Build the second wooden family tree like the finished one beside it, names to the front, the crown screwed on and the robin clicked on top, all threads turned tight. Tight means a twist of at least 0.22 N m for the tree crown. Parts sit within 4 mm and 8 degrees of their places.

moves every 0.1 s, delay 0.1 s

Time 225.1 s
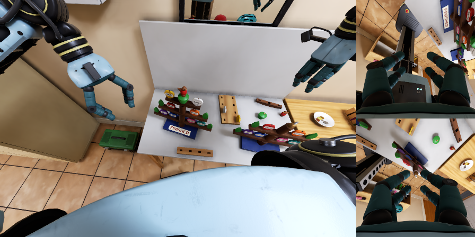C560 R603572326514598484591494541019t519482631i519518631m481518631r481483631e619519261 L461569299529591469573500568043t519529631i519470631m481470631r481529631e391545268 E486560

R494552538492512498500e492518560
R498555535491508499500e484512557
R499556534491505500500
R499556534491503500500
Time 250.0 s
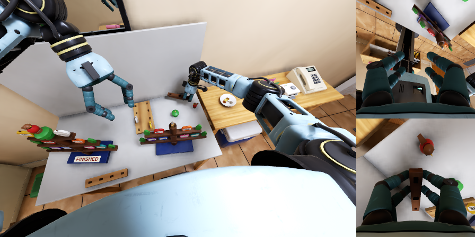C560 R516648374483598504477500403017t518484630i519517631m481517630r481484630e574576313 L461568298529591469573500568043t519529631i519470631m481470631r481529631e391545268 E486560

R485454463500496501500
R487451458500495502500
R490451455500494502500
R494452453499493502500t500518492i500468482
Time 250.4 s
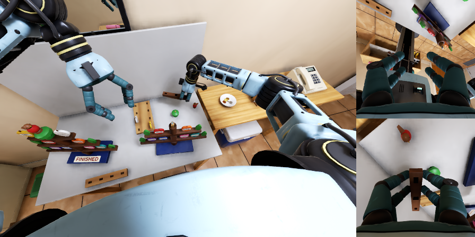C560 R510632360481598505481501402017t518484630i519517631m481517630r481484630e584571312 L461568298529590469573500568043t519529631i519470631m481470631r481529631e391545268 E486560

R496453451499493501500
R498455450498493500500
R499456448498493500500
R500457447498493499500
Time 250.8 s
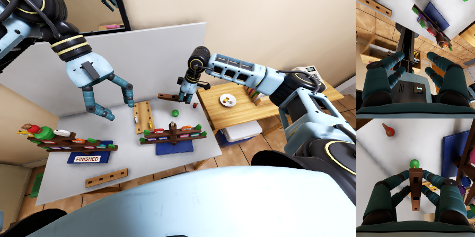C560 R509617346479598504489501401017t518484630i519517630m481517630r481483630e589567311 L461568298529590469573500568043t519529631i519470631m481470631r481529631e391545268 E486560

R500459446498492499500
R500460445498491499500e506486500
R501463445498490499500e504485501
R501467447498490499500
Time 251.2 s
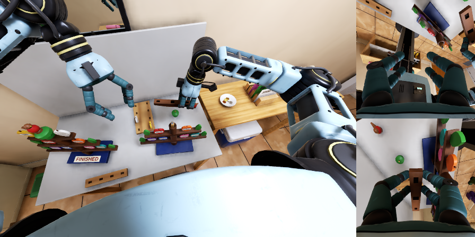C560 R509600324480598500499500400017t518484630i519517630m481517630r481483630e594561310 L461568298529591469573500568043t519529631i519470631m481470631r481529631e391545268 E486560

R501473452498491499500
R500482462498493499500
R500491472498495499500
R500499483499496500500
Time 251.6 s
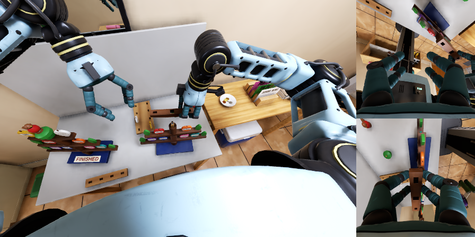C560 R509592308481598498509499400017t518484630i519517630m481517630r481483630e593558311 L461568298529591469573500568043t519529631i519470631m481470631r481529631e391545268 E486560

R500503492499498500500
hold
hold
hold
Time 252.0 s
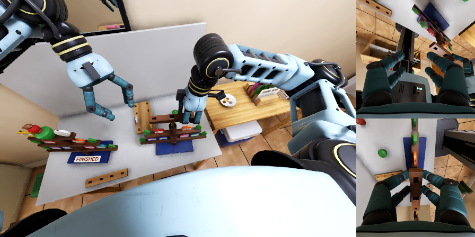C560 R509592306482598496512498401017t518484630i519517630m481517630r481483630e593559311 L461568298529591469573500568043t519529631i519470631m481470631r481529631e391545268 E486560

hold
hold
hold
R501500499i500468481
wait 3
R500501499t500519492i500467480m500468482r500530484
R500503499
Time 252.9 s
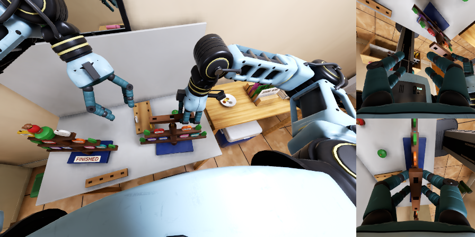C560 R509593306482598496512498401017t518483630i519517630m481517630r481483630e593559311 L461568298529591469573500568043t519529631i519470631m481470631r481529631e391545268 E486560

R500506499
R500510499
R500513499
R500515498
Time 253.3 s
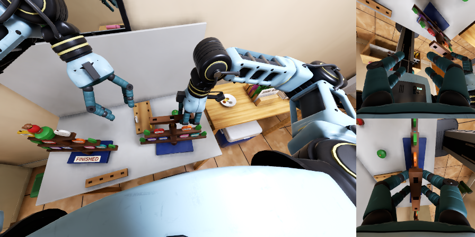C560 R509595306482598496512498401017t518483630i519517630m481517630r481483630e593560310 L461568298529591469573500568043t519529631i519470631m481470631r481529631e391545268 E486560

R500516499
R500516499
R500515499
R501513499
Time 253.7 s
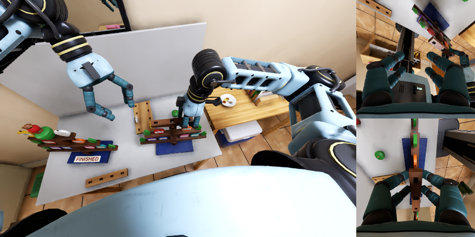C560 R509601306482598496512498401017t518483630i519517630m481517630r481483630e594563309 L461568298529591469573500568043t519529631i519470631m481470631r481529631e391545268 E486560

R501509498
R500505499
R500502499
hold
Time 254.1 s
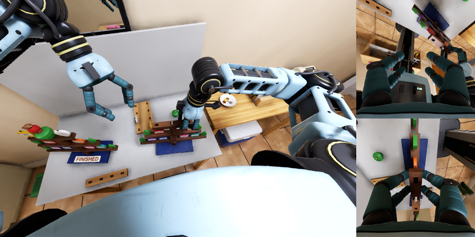C560 R509605306482598496512498401017t518483630i519517630m481517630r481483630e594564309 L461568298529591469573500568043t519529631i519470631m481470631r481529631e391545268 E486560

hold
Rt500514495i500475487m500475489r500523490
Rt500505498i500491496m500491497r500508497
Rt500499500i500501500m500501500r500499500
Rt500497500i500503500m500503500r500497500
Rt500495500i500504500m500505500r500496500
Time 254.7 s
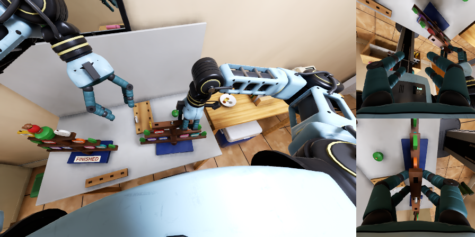C560 R509605306482598496512498401021t518482630i519519630m481519631r481481630e595564309 L461568298529591469573500568043t519529631i519470631m481470631r481529631e391545268 E486560

Rt500494500i500506500m500506500r500494500
hold
Rt500497501r500496501
hold
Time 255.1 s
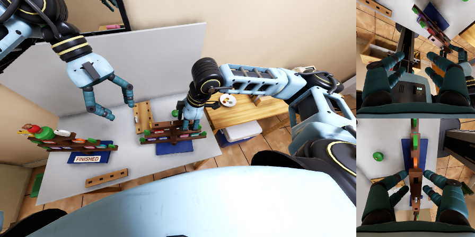C560 R509605306482598496512498401032t518476630i519524630m481524631r481477630e595564309 L461568298529591469573500568043t519529631i519470631m481470631r481529631e391545268 E486560

R500496498
R500491499
R500484500500499500500i500500501
R499478502500498500500t500494500i500506501m500506501r500494500
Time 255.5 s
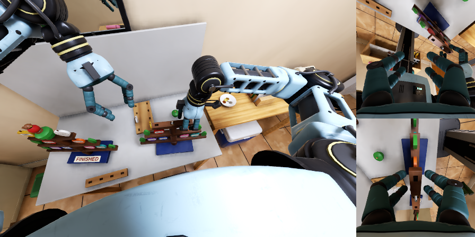C560 R509602306482598496512498401035t518475631i519525631m481525631r481474631e594563309 L461568298529591469573500568043t519529631i519470631m481470631r481529631e391545268 E486560

R497477509500494500500t500492500i500508500m500508500r500493500
R494479518500490500500
R491491530500483499500t500497500i500504500
R489503539500478499500r500498500
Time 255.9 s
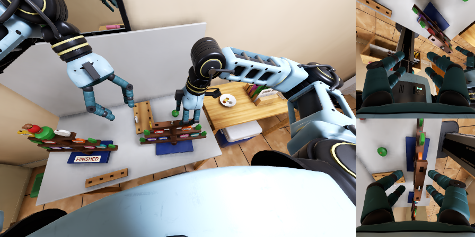C560 R507595312483598494524498403049t518467631i519533631m481533631r481468631e591560312 L461568298529591469573500568043t519529631i519470631m481470631r481529631e391545268 E486560

R488519543501473499500
R487530543502469499500
R488541540503466498500
R489548536505465497500
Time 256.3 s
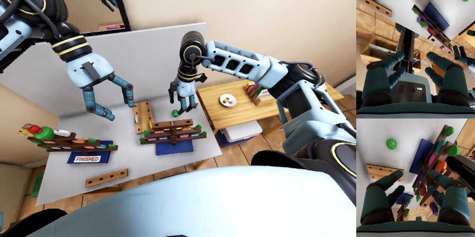C560 R503604327488599488558497418050t518467631i519533631m481533631r481467631e582563315 L461568298529591469573500568043t519529631i519470631m481470631r481529631e391545268 E486560

R491553533506463497500
R492555530507461498500
R493556529508459498500
R494556529508459499500
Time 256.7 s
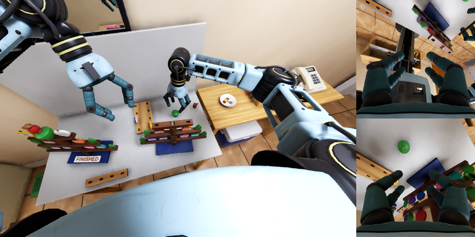C560 R500624339497599490589499454050t518467631i519533631m481533631r481467631e573568316 L461568298529591469573500568043t519529631i519470631m481470631r481529631e391545268 E486560

R495554527508460499500
R496551524507464500500
R498544518507471500500
R499535513505478501500
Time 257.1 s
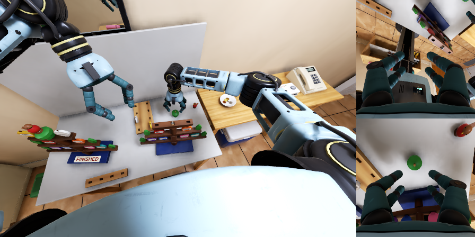C560 R498640348500600496600500494050t518467631i519533631m481533631r481467631e567572316 L461568298529591469573500568043t519529631i519470631m481470631r481529631e391545268 E486560

R500524507504487501500
R500515503
R500508500
R500503499501499500500
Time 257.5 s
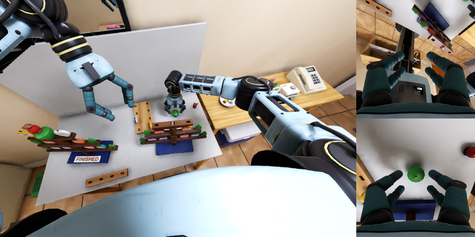C560 R498649351500600500600500509050t518467631i519533631m481533631r481467631e563575315 L461568298529591469573500568043t519529631i519470631m481470631r481529631e391545268 E486560

hold
hold
hold
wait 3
R501502499
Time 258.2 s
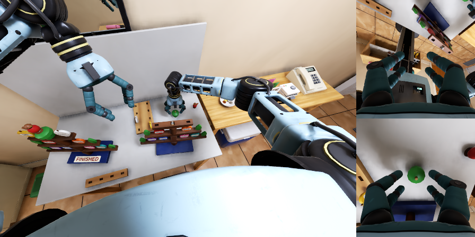C560 R497649351500600500599500510050t518467631i519533631m481533631r481467631e563575315 L461568298529591469573500568043t519529631i519470631m481470631r481529631e391545268 E486560

R501505499
R501509499
R501513499
R501515500
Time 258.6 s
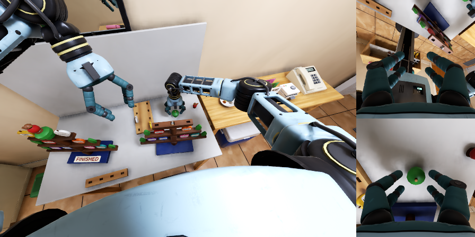C560 R498652351500600500599500510050t518467631i519533631m481533631r481467631e563576315 L461568298529591469573500568043t519529631i519470631m481470631r481529631e391545268 E486560

R501516499
R501513499
R501509499
hold
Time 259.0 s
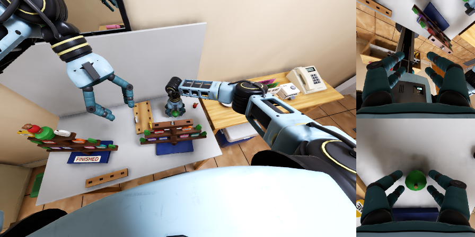C560 R498657351500600500600500510050t518467631i519533631m481533631r481467631e561578314 L461568298529591469573500568043t519529631i519470631m481470631r481529631e391545268 E486560

hold
hold
Rt500512500i500488500m500488500r500512500
hold
Rt500511500i500488500m500488500r500511500
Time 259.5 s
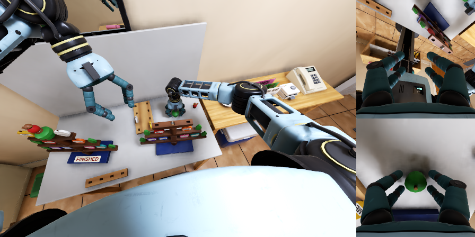C560 R498658351500600500600500510039t518473631i519528631m481528631r481472631e561579314 L461568298529591469573500568043t519529631i519470631m481470631r481529631e391545268 E486560

Rt500507498i500489497m500490498r500511497
Rt500514494i500478491m500478492r500522491
Rt500519491i500471486m500470486r500530485
R501498499t500514495i500477491m500476490r500524490
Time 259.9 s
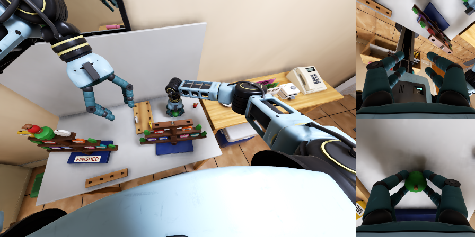C560 R498658351500600500600500510025t519480630i519521631m481523631r481478631e561579314 L461568298529591469573500568043t519529631i519470631m481470631r481529631e391545268 E486560

R501494499t500511496i500480492m500478491r500521492
R501489499
R501483499
R500482499
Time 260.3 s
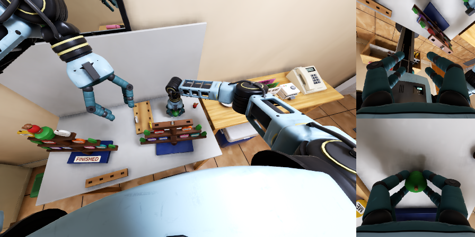C560 R498656351500600500600500510024t519481630i519521630m481522631r481479631e562578315 L461568298529591469573500568043t519529631i519470631m481470631r481529631e391545268 E486560

R500484499
R500490499
hold
hold
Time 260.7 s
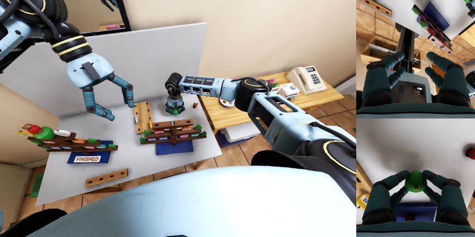C560 R498651351500600500600500510024t519481630i519521630m481522631r481479631e563576315 L461568298529591469573500568043t519529631i519470631m481470631r481529631e391545268 E486560

hold
R501494497500496500500
R502489494500491500500
R503480489500482500500
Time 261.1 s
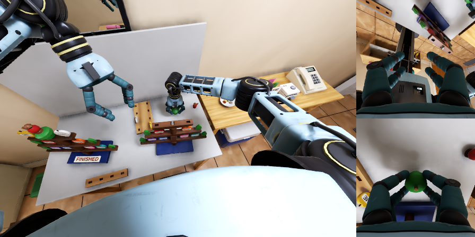C560 R498650351500600500599500513024t519481630i519521630m481522631r481479631e563576315 L461568298529591469573500568043t519529631i519470631m481470631r481529631e391545268 E486560

R504473485499474500500
R505463482499466501500t499512496i500478491m500476490r500523490
R506457479499460501500t499514495i500475489m500473488r500527488
R507453477500456500500t499516494i500472487m500470486r500529486
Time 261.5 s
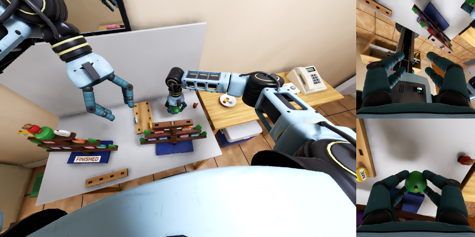C560 R499637345499600500586501551024t519481630i519521630m481522631r481479630e570570317 L461568298529590469573500568043t519529631i519470631m481470631r481529631e391545268 E486560

R506453476500454500500t500517493i500471486m500469485r500531485
R506453476499454500500
R505454476499454500500r501530486
R505455477500454499500
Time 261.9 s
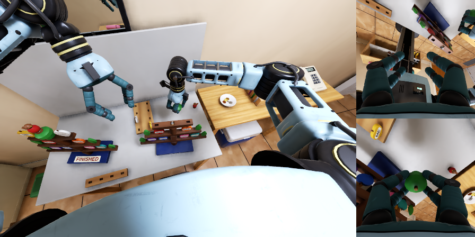C560 R501622337499600500551501586023t519481629i519520630m481522630r481479630e575564317 L461568298529591469573500568043t519529631i519470631m481470631r481529631e391545268 E486560

R504457477500454499500
R503458477500454499500
R502461477501454500500
R501463476501454500500
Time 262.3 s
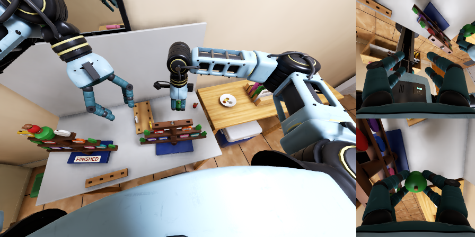C560 R503607329499600501496499600023t519481629i519520630m481521630r481479630e578557317 L461568298529591469573500568043t519529631i519470631m481470631r481529631e391545268 E486560

R499466474501454499500
R496469472500454499500e493483503
R494472470500454499500
R492475469500454499500t499516494i501471486m501469485r501531485
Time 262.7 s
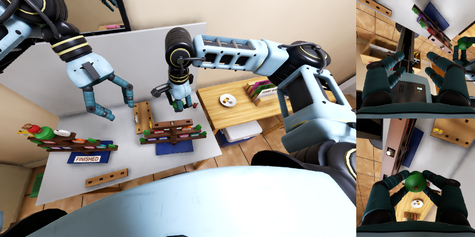C560 R502594319499600502436498577023t519481629i519520630m481521630r481479630e578549318 L461568298529591469573500568043t519529631i519470631m481470631r481529631e391545268 E486560

R491478468500454499500
R490484469500458499500
R490490472500464500500
R492497478499473500500
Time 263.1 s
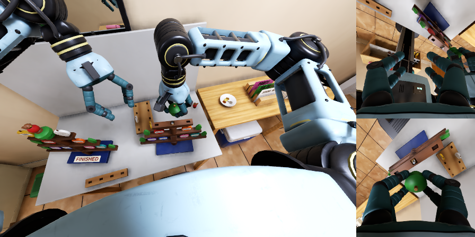C560 R498587308499600502406498533023t519481629i519520630m481522630r481479630e573547319 L461568298529591469573500568043t519529631i519470631m481470631r481529631e391545268 E486560

R495502484499480500500
R498505490
R499505495500495500500i501472486m501469484r501530485
R500504498i501472486m501469484r501530485
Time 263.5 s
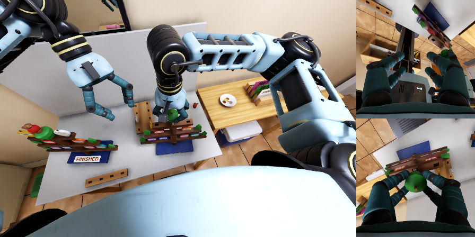C560 R497589304499600501401499516023t519481629i519520630m481521630r481479630e570548320 L461568298529591469573500568043t519529631i519470631m481470631r481529631e392545268 E486560

Rt499513496i501475489m501473487r501527488
Ri501476490m501473488r501527488
Ri501476490m501473488r501527488
Ri501476490m501473488r501527488
Ri501476490m501474488r501527488
Ri501477490m501474488r501526488
Ri501477490m501474488r501526488
Ri501477490m501474488r501526488
Ri501477490m501474488r501526488
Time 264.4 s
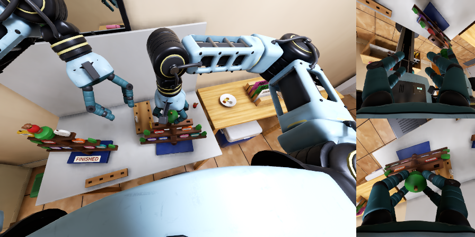C560 R496589304499600501401499516024t519480630i519520630m481521630r481479630e570548320 L461568298529591469573500568043t519529631i519470631m481470631r481529631e391545268 E486560

Ri502477490m501474488r501526488
Ri502477490m501474488r502526488
Ri502477490m502474488r502526488
Ri502477490m502474488r502526488
R501502499i502477490m502474488r502526488
R501505498i502477490m502474488r502527488
R502508498i502477490m502474488r502527488
R502510498i502477490m502474488r502527488
R501511499i502477490m502474488r502526488
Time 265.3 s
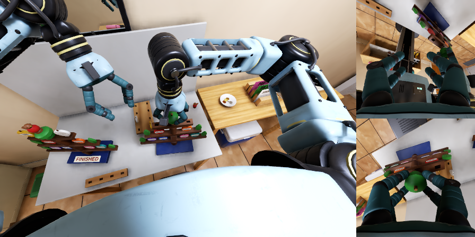C560 R497592304499600501401499516024t519480630i519520630m481521630r481479631e571549320 L461568298529591469573500568043t519529631i519470631m481470631r481529631e391545268 E486560

R501510499i502477490m502474488r502526488
R501508499i502477490m502474488r502526488
R501506499i502477490m502474488r502527488
Rt499513496i502477490m502474488r502527488
